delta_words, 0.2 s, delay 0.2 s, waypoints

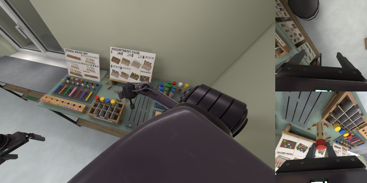R -88 563 385, -25 82 51, -90 0 -44, 35. L -556 565 48, 0 100 0, -76 0 -65, 110. Base. Head -41 54. Camera 1632, 0 81 58, 100 0 0

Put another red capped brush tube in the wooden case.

R left 72 near 5 ccw 3 close 4 L right 0 B500501500
